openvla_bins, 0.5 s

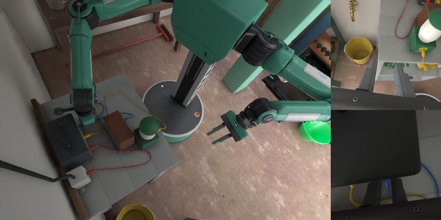R -370 60 883, -31 50 81, -52 -80 29, 16. L 189 111 765, -75 52 40, -42 -85 32, 29. Base. Camera 923, 18 -43 -88

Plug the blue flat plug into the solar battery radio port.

122 131 125 128 128 128 0 128 128 128 128 128 128 67 128 128 128
